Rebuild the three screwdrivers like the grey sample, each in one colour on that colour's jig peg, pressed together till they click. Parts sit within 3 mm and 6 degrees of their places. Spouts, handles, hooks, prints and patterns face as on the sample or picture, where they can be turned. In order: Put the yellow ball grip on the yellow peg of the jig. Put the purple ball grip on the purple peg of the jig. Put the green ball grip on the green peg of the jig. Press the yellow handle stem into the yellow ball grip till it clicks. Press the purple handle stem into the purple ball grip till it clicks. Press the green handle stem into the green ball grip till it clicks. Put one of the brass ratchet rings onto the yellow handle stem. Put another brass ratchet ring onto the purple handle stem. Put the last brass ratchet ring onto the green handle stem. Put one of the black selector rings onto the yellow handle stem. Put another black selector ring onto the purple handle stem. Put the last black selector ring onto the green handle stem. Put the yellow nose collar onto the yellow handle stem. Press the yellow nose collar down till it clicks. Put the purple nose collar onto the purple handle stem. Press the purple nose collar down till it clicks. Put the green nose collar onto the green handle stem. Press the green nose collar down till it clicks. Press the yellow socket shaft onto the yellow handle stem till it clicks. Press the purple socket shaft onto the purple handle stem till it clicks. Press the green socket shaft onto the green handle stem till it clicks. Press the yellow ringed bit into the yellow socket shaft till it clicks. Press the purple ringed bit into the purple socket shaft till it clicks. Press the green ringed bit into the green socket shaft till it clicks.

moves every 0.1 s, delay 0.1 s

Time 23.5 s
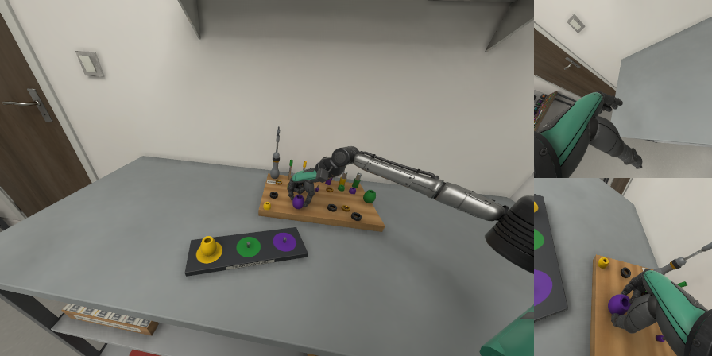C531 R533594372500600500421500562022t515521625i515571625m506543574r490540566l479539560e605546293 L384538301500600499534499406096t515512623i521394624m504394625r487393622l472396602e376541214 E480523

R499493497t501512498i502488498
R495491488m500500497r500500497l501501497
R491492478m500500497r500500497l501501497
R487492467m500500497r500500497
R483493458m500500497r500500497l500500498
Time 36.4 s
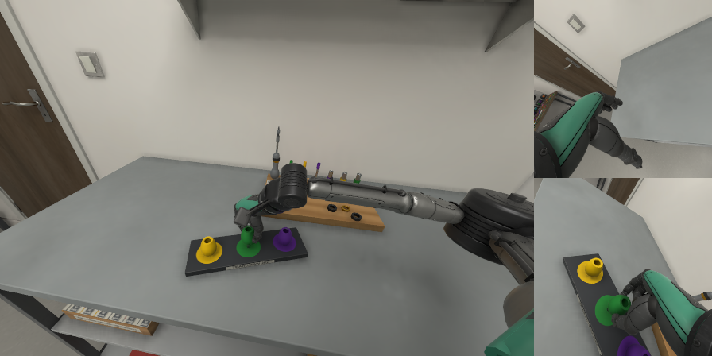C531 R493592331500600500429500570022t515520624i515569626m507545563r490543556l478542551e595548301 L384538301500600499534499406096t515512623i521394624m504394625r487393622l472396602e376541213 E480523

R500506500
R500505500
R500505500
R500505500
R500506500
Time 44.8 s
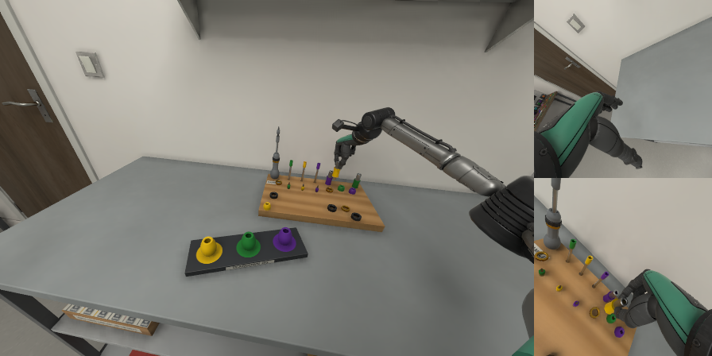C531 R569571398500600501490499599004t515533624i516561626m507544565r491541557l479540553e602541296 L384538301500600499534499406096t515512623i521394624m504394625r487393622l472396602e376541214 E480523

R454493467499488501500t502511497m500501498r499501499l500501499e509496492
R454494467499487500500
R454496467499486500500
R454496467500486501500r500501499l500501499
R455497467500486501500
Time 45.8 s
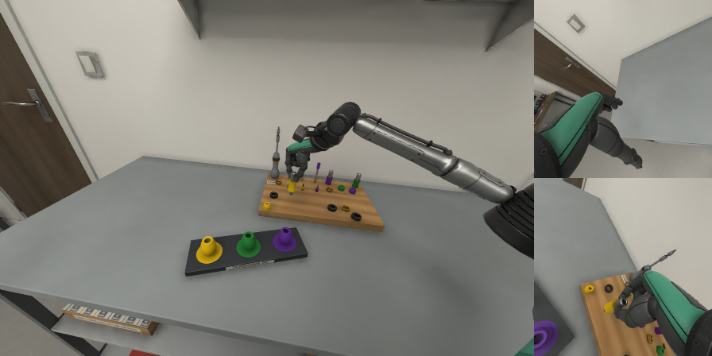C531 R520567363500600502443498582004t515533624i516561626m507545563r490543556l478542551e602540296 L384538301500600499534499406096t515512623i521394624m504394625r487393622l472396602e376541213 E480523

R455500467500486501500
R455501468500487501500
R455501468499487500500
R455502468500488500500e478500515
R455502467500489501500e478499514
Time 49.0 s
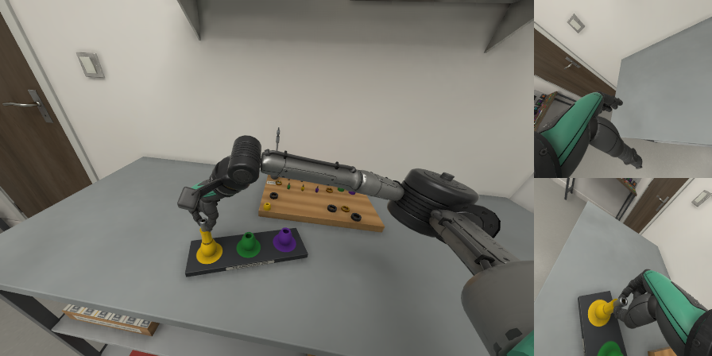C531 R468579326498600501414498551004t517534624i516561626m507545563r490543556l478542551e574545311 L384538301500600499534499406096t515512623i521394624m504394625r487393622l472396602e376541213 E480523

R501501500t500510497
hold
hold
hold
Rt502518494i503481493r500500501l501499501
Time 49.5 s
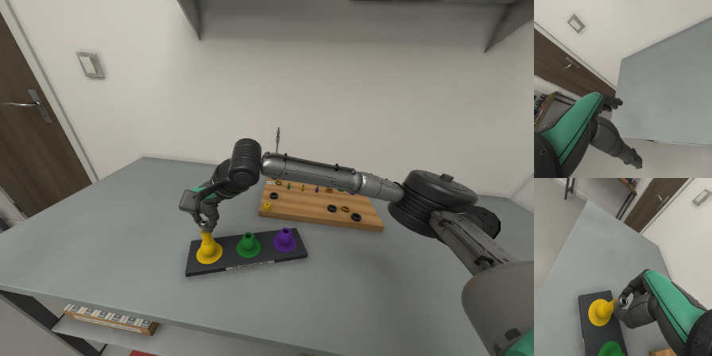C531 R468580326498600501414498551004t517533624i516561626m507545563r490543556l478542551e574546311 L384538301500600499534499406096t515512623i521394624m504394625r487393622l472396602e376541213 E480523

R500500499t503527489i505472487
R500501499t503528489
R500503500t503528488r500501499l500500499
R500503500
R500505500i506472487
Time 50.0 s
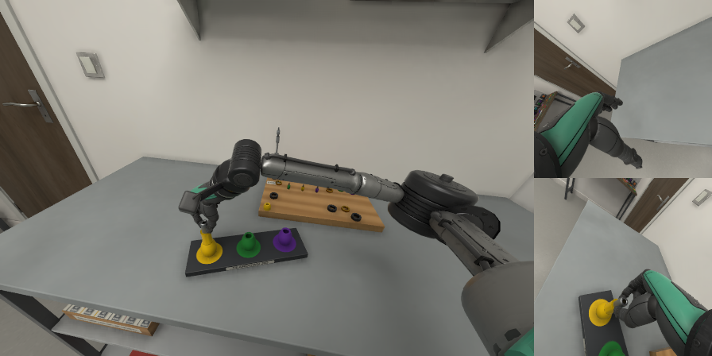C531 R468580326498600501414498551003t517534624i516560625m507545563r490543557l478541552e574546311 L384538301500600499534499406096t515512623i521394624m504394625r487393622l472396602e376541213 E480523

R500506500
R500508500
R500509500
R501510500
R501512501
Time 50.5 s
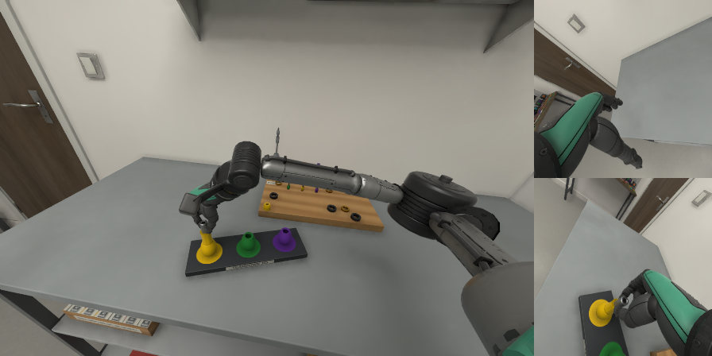C531 R468581326497600502414497551003t517535624i515560625m507545563r490543556l478541551e574547312 L384538301500600499534499406096t515512623i521394624m504394625r487393622l472396602e376541214 E480523

R501513501
R500513500
R500513500
hold
hold
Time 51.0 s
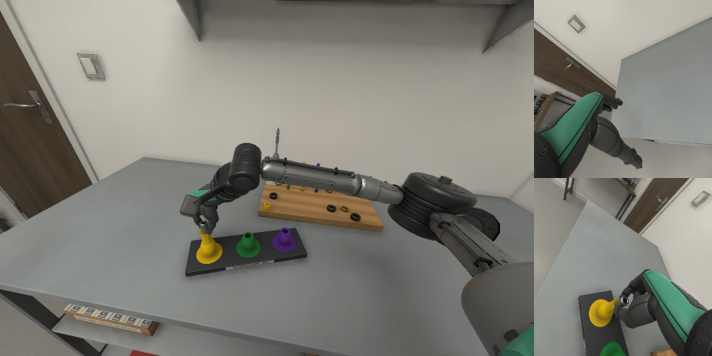C531 R468581327497600502414496551003t517535624i515560625m507545563r490543556l478541551e574547312 L384538301500600499534499406096t515512623i521394624m504394625r487393622l472396602e376541214 E480523

R501506501t501514495i503485495
R501501500t500500501i500499500
R500501501t500499500i500501500
R500501500t500499500i499501500
Rt500499499i499502500
Rt500498500i500502500
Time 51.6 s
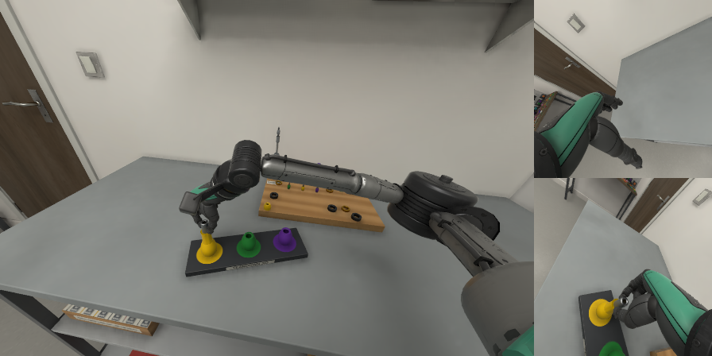C531 R468581326498600501414498551006t516532624i515562626m507545563r490543556l478541551e574547311 L384538301500600499534499406096t515512623i521394624m504394625r487393622l472396602e376541213 E480523

R500496500t500494500i500506500m500500503r500498504l500500502
R500492501t499494500m500499504l500499503
R503490503t499496500m499499508r500498507l501498506
R507492506500501500500m499499507l500499504
R515494512500503500500m500500506r500500504l500500502
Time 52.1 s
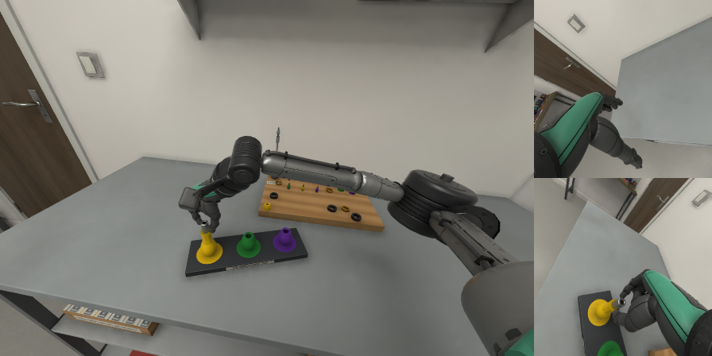C531 R469579326498600501414498551015t516526624i515568626m507543568r490541560l478540554e574546311 L384538301500600499534499406096t515512623i521394624m504394625r487393622l472396602e376541213 E480523

R522495518500504500500m500500502r500500502l500500502e519495494
R531497525500506500500m500501502r500500502e525495491
R537497531500509500500e527497489
R541497535500511500500l501500501e527498487
R542498536499512500500r500500501l501500501e524498487
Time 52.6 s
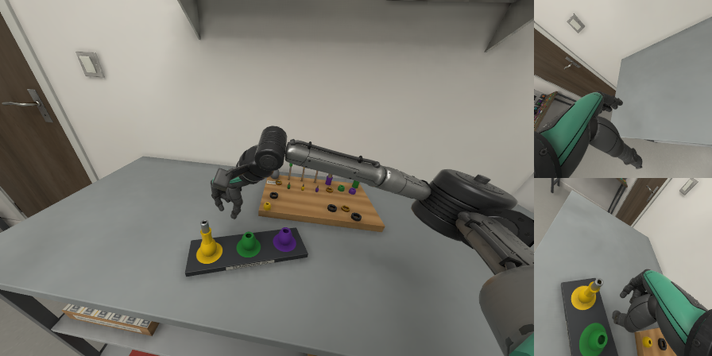C531 R482576337498600502419498559016t516526624i515569626m506544574r490541565l478540558e585544307 L384538301500600499534499406096t515512623i521394624m504394625r487393622l472396602e376541213 E480523

R543498536500513500500e522497487
R543499536500513499500l500500501e519498488
R543499536500514499500e516498489
R543499536500515500500e514498490
R543500536500516500500e512498491
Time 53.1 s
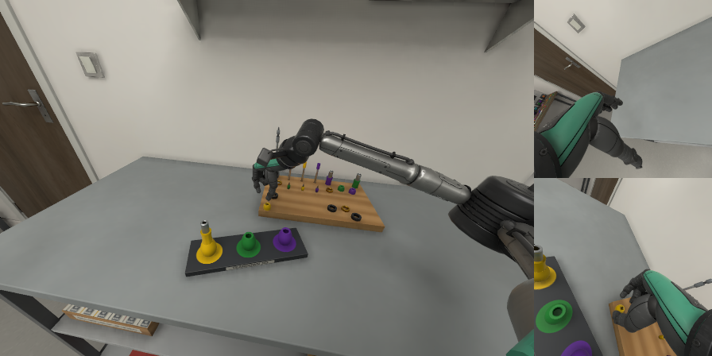C531 R505575356499600501436498577016t516526624i515569626m506544574r490541566l479539559e596543300 L384538301500600499534499406096t515512623i521394624m504394625r487393622l472396602e376541213 E480523

R543500536500516499500
R543500536500516499500
R543500536500515500500
R543500536500515500500
R543500536500515499500
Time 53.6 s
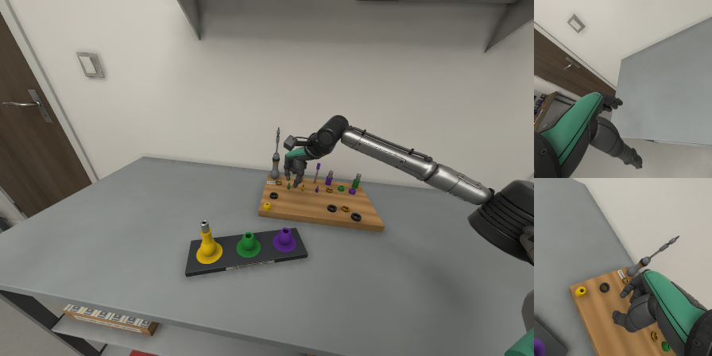C531 R528575376499600501460499592016t516526624i515569626m506544574r490541566l479539559e600542297 L384538301500600499534499406096t515512623i521394624m504394625r487393622l472396602e376541213 E480523

R543501536500515499500
R543501536500514500500e495496505
R542501535500513500500
R542501535501512499500
R542503536501511499500
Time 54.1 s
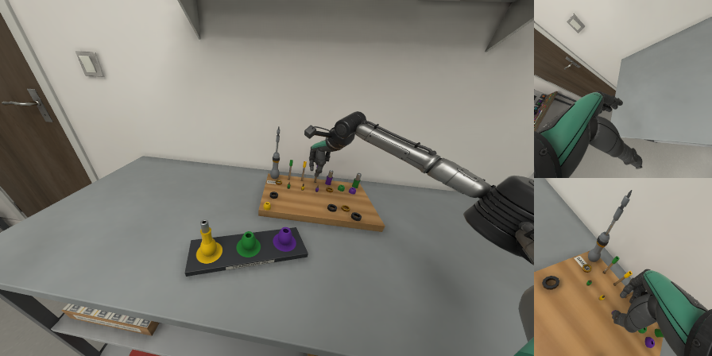C531 R551576394499600500485500599016t515526624i515569626m506544574r490541566l479539559e598541299 L384538301500600499534499406096t515512623i521394624m504394625r487393622l472396602e376541213 E480523

R541504535501510500500
R536506530500507500500
R528508524500505499500
R517508516
R509507509
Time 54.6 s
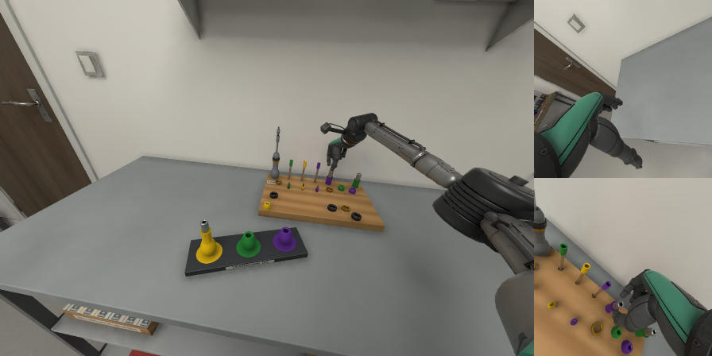C531 R571579411499600499501501600016t515526624i515569626m506544574r490541566l479539559e589541305 L384538301500600499534499406096t515512623i521394624m504394625r487393622l472396602e376541213 E480523

hold
hold
R500500500501500500500
hold
hold
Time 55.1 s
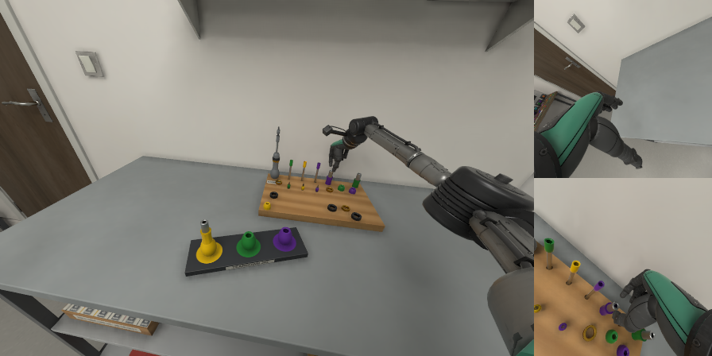C531 R574581413500600500502500600016t515526624i515569626m506544574r490541566l479539559e587542306 L384538301500600499534499406096t515512623i521394624m504394625r487393622l472396602e376541214 E480523

hold
R500504500
R501509500
R501514500
R500516500
R500513500
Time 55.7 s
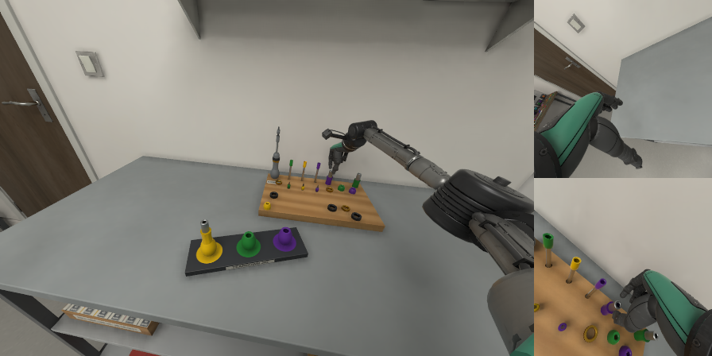C531 R574584414500600500502500600016t515526624i515569626m506544574r490541566l479539559e587543306 L384538301500600499534499406096t515512623i521394624m504394625r487393622l472396602e376541214 E480523

R500509500
R500504500
hold
hold
R500501499t500502500i500496499
Rt500504501i500494500
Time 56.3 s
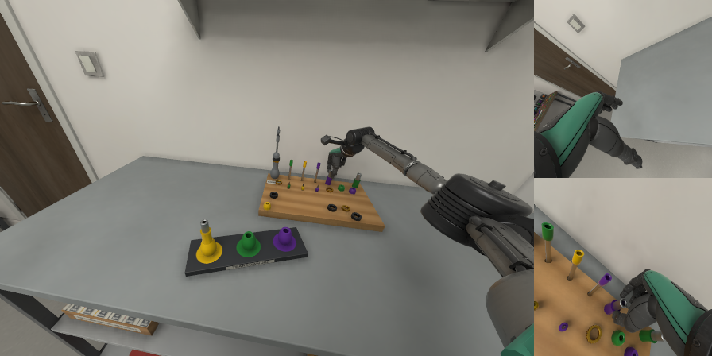C531 R574588414500600500502500600016t515526624i515569626m506544574r490541566l479539559e587545306 L384538301500600499534499406096t515512623i521394624m504394625r487393622l472396602e376541214 E480523

hold
Rt499504500i500495500
Rt499506500i500494500
Rt500506500i501494500
Rt500501499i500498499
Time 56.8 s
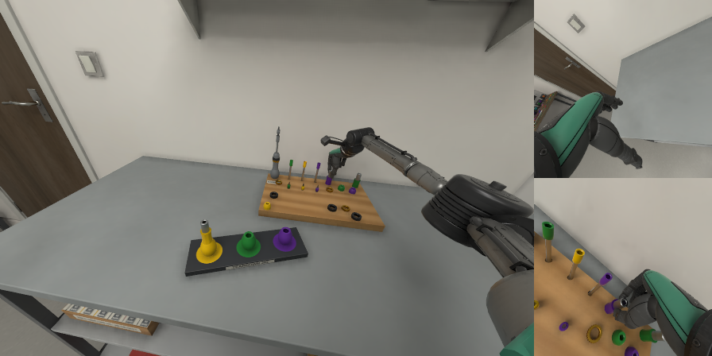C531 R574589413500600500502500600007t515531625i515562626m506544574r490541566l479539559e587545306 L384538301500600499534499406096t515512623i521394624m504394625r487393622l472396602e376541213 E480523

Rt501505498i501494498m500500499r500500499
R500496500t501510496i501490496m500500497r500500497l500500498
R500491499t502513496i502489496
R499485498m500500497r500500497l501500497
R497482496t501512497m500500497r500500497
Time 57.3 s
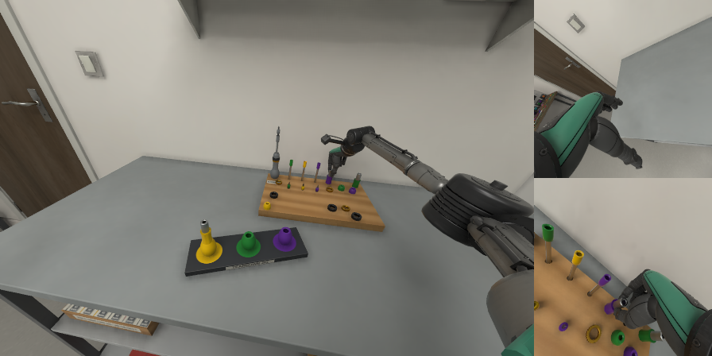C531 R574587413500600500502500600005t515532624i516560625m506544572r490541564l479540558e588544306 L384538301500600499534499406096t515512623i521394624m504394625r487393622l472396602e376541213 E480523

R491482488500499500500m500500497l501501498e513492492
R485485478500497500500m500500497r500500497l500500498
R480488469500496500500
R474490462500495500500m500500497r500500497l500500498
R471491458500495500500
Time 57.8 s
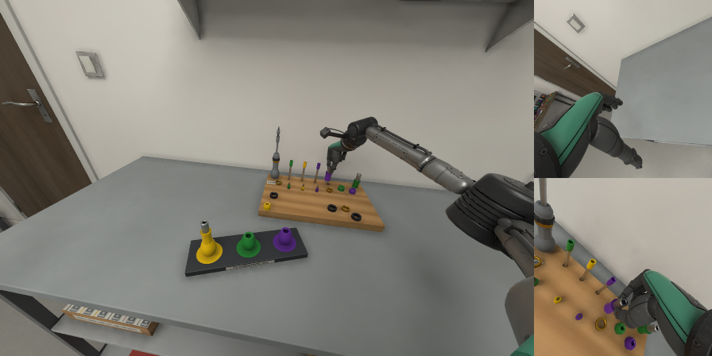C531 R568580405500600501499499600005t515532624i516560625m506544568r491540560l479540555e596542301 L384538301500600499534499406096t515512623i521394624m504394625r487393622l472396602e376541213 E480523

R469492456499494501500m500500497r499501498l500501498
R469493456499493501500
R469493456500492500500m500501497r500501498l500501498
R469494455500492500500
R469495455499492501500
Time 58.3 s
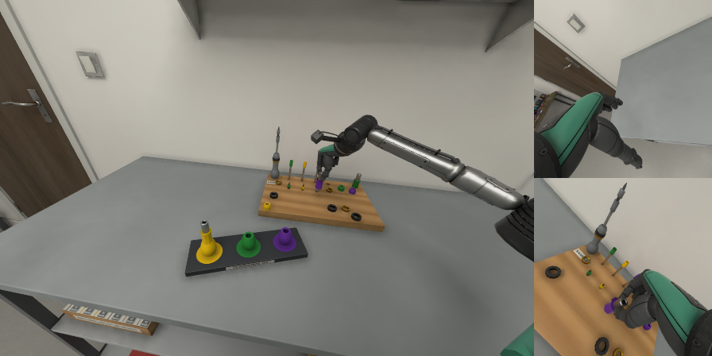C531 R550575380500600502486498599005t515532624i516560625m507545563r490541557l478541552e608541290 L384538301500600499534499406096t515512623i521394624m504394625r487393622l472396602e376541213 E480523

R469495456499492501500r499502499
R469495456500493500500
R468496455500493500500e504495495
R468496455499493501500
R469496456499494501500
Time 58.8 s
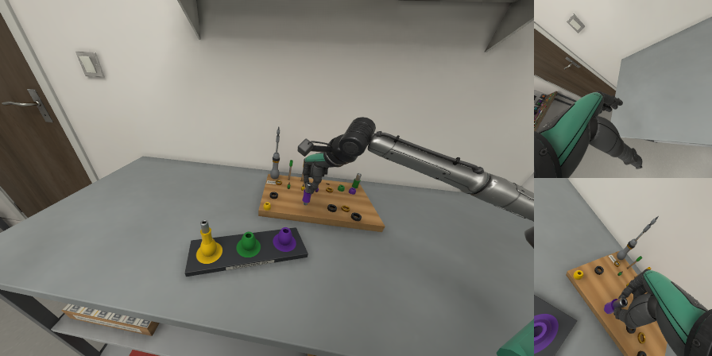C531 R535573359500600503474497597005t515533624i516560625m507545562r490543556l478541551e611540286 L384538301500600499534499406096t515512623i521394624m504394625r487393622l472396602e376541213 E480523

R471498458500495500500
R474500464500496500500
R479501471499497500500
R486502480
R492502488
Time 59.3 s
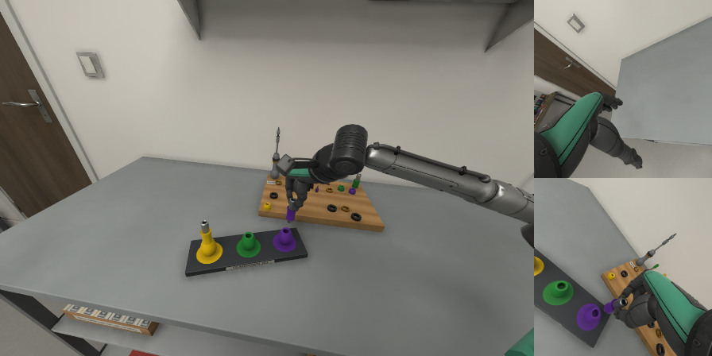C531 R521573339499600503466497594005t515533624i516560625m507545562r490543556l478541551e610540288 L384538301500600499534499406096t515512623i521394624m504394625r487393622l472396602e376541214 E480523

R496501495
hold
R500500500
hold
hold
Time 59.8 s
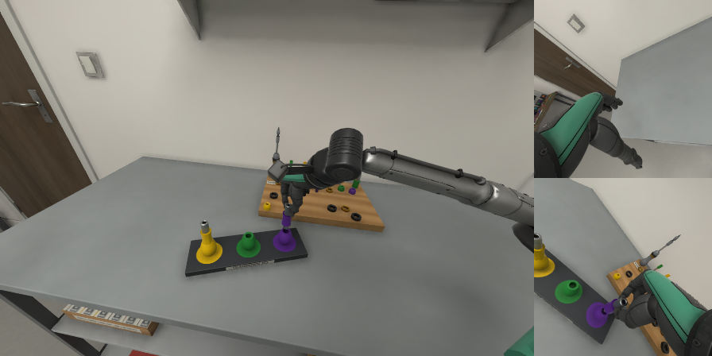C531 R519573336499600502466498594005t515533624i516560625m507545562r490543556l478541551e609540289 L384538301500600499534499406096t515512623i521394624m504394625r487393622l472396602e376541213 E480523

hold
R500500500
R501501500499500500500
R502503500
R501504500
R500505499
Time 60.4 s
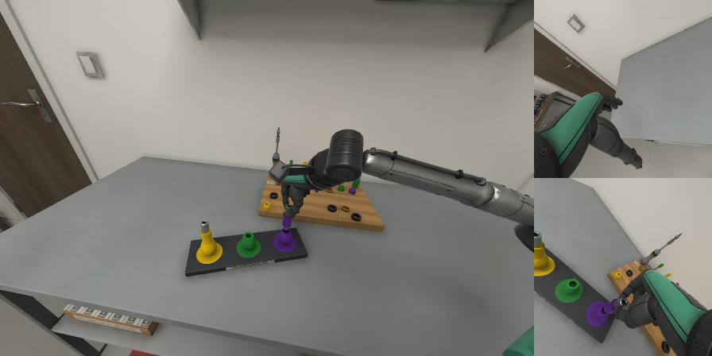C531 R519575336499600501466499594005t515533624i516560625m507545562r490543556l478541551e609541288 L384538301500600499534499406096t515512623i521394624m504394625r487393622l472396602e376541213 E480523

R500505499
R500505500
R500506500
R500506500
R500505500
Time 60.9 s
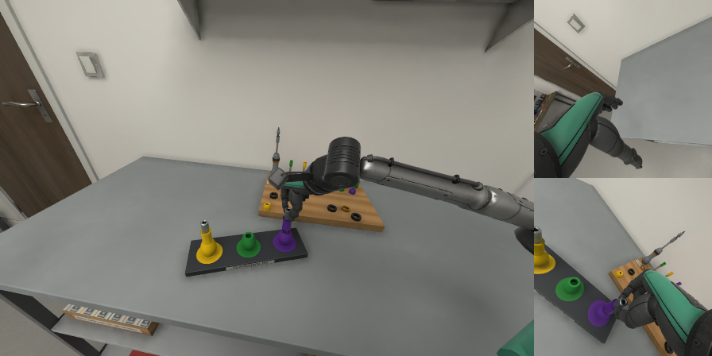C531 R519578336499600501466499594005t515533624i516560625m507545562r490543556l478541551e609541288 L384538301500600499534499406096t515512623i521394624m504394625r487393622l472396602e376541213 E480523

R500504500
R500505500
R501504500
hold
hold
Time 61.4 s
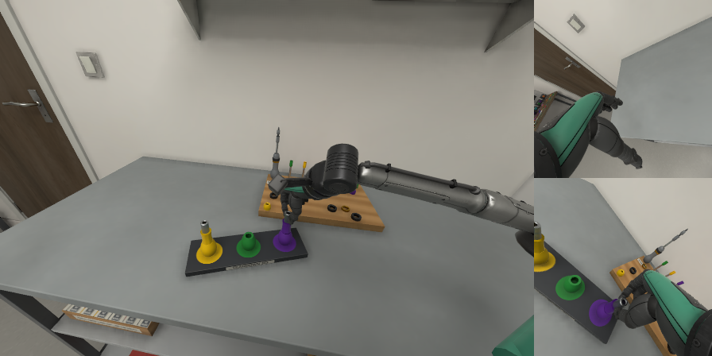C531 R519580336499600501466499594005t515533624i516560625m507545562r490543556l478541551e610542288 L384538301500600499534499406096t515512623i521394624m504394625r487393622l472396602e376541213 E480523

hold
Rt503519493i503482493m500499501r500500501l500500501
Rt504528488i505473488
R500501500t504528488i505473487
R500503499i505472487l500500499
R500505499r500500499
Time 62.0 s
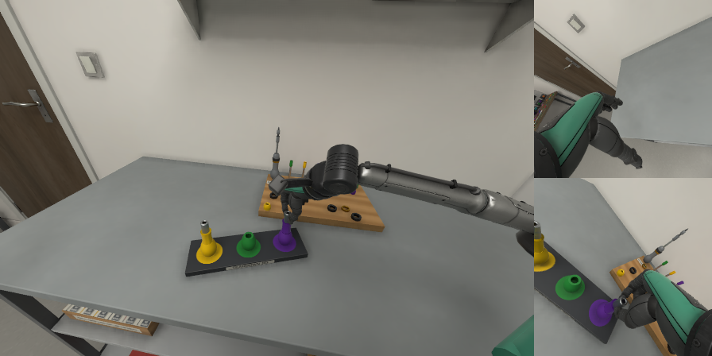C531 R519580336499600501466499594003t516534624i516560625m507544563r490543557l478541552e610542288 L384538301500600499534499406096t515512623i521394624m504394625r487393622l472396602e376541213 E480523

R500506500m500501500
R500508500
R500509500
R500511499
R500513499
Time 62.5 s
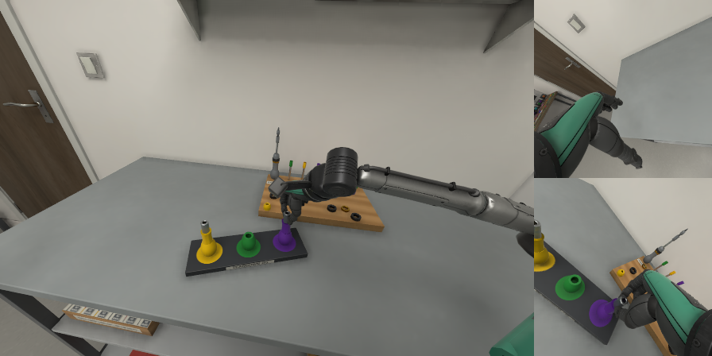C531 R519581337499600502466497594003t516534624i517560625m507545563r490543556l478541551e610542288 L384538301500600499534499406096t515512623i521394624m504394625r487393622l472396602e376541214 E480523

R501513500
R500513500498500499500
hold
hold
hold
R501506499t501514496i502485495
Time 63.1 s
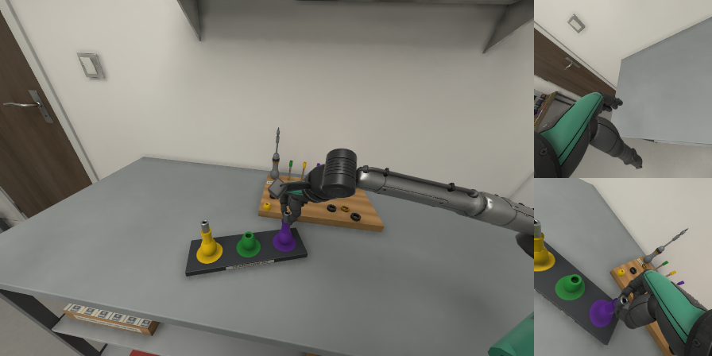C531 R519581337499600502466497594003t515534623i517560625m507545563r490543556l478541551e610542288 L384538301500600499534499406096t515512623i521394624m504394625r487393622l472396602e376541214 E480523

R500501499t500501500i500499500
R500501500t500499500i500501500
Rt500499500i500501500
Rt500499500i500502500
R500500500t500498500i500502500
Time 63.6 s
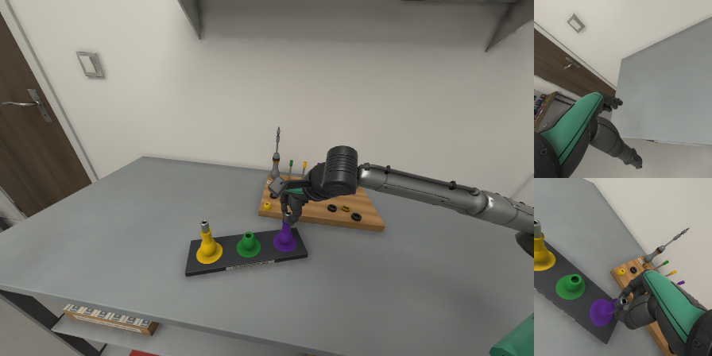C531 R519581336499600501466499594007t515532624i516562626m507545563r490543556l478541551e610542288 L384538301500600499534499406096t515512623i521394624m504394625r487393622l472396602e376541214 E480523

R500496500t500494500i499506500m500498503r500499504l501499503
R500492500m500500506
R503491502m500500506r500498507l501498506
R507491506500501500500m500500503l500499504
R514493512500502500500m500500502r500501503l500500502
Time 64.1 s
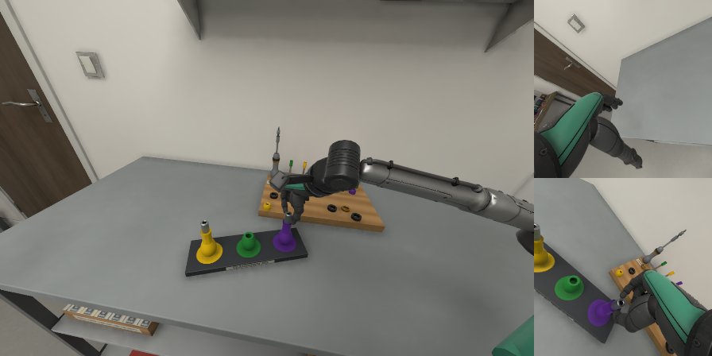C531 R520578337499600501466499594016t515526624i515568626m507545569r490541563l478539556e610541287 L384538301500600499534499406096t515512623i521394624m504394625r487393622l472396602e376541213 E480523

R521495519500503500500m500500502r500500502l501500502
R529497526500505500500r500500502l501500502
R535497531500506500500m499500502
R539498535500507500500m499500502r500499501l500500502
R541498537500508500500r500499501l500500501
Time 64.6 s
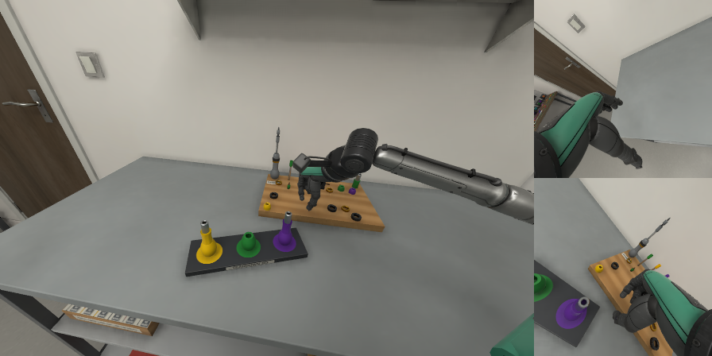C531 R534576349499600501474499596016t515526624i515569626m506544572r490541565l479539559e613540283 L384538301500600499534499406096t515512623i521394624m504394625r487393622l472396602e376541213 E480523

R542498537500510499500m500500502
R541499536500510499500
R541500537500510500500
R541499537501510500500m500499501
R541499537501511499500e497497506
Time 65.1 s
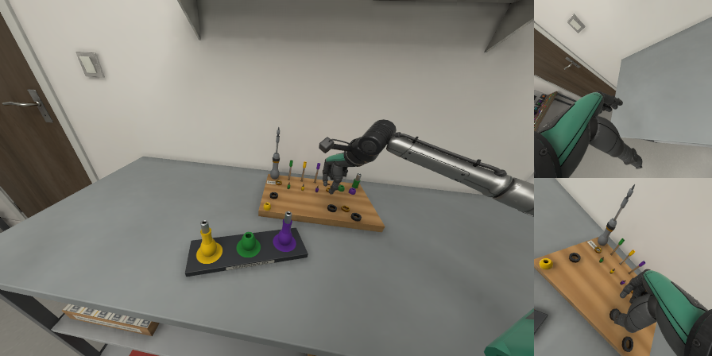C531 R556575369499600500491500600016t515526624i515569626m506544574r490540566l478539560e615540281 L384538301500600499534499406096t515512623i521394624m504394625r487393622l472396602e376541213 E480523

R541500537501511499500e494497509
R541500537501511500500e492501511
R540501536500510500500e489503515
R541501537500509499500e487502516
R541502537501509499500
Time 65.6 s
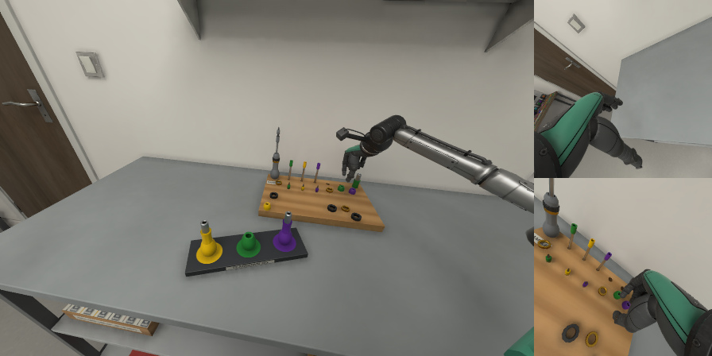C531 R578576388499600499510501599015t515526624i515569626m506543574r490540566l478539560e611540286 L384538301500600499534499406096t515512623i521394624m504394625r487393622l472396602e376541213 E480523

R540503537501508499500
R539503536501507500500
R533506531501505500500
R527508525501504499500
R517508516
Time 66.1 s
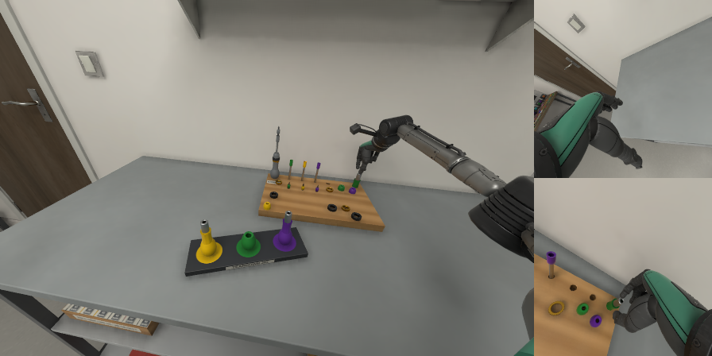C531 R598578406499600499522501598015t515526624i515569626m506543574r490540566l478539560e600541297 L384537301500600499534499406096t515512623i521394624m504394625r487393622l472396602e376541213 E480523

R508507508
R503504503
hold
R500500501
hold
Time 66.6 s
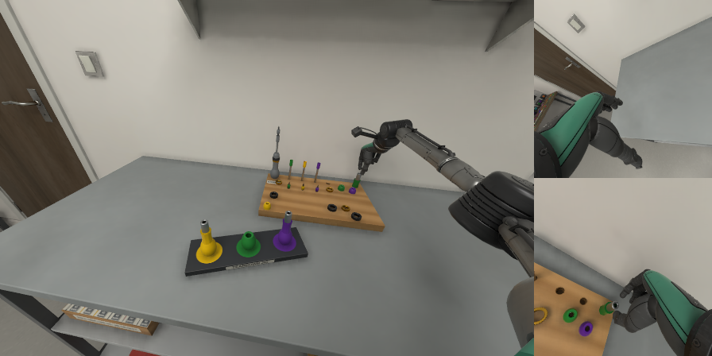C531 R602581409500600500523500597015t515526624i515569626m506543574r490540566l478539560e595541302 L384537301500600499534499406096t515512623i521394624m504394625r487393622l472396602e376541214 E480523

hold
hold
R500504500
R499509500
R499514500
R500515500
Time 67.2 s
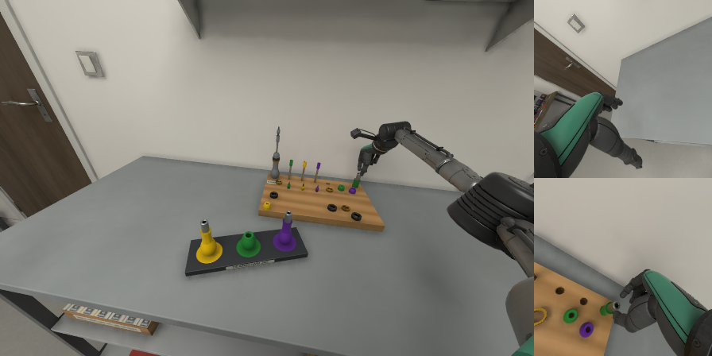C531 R602583410500600500523500597015t515526624i515569626m506543574r490540566l478539560e595542302 L384538301500600499534499406096t515512623i521394624m504394625r487393622l472396602e376541214 E480523

R500513500
R500509499
R500505499
hold
hold
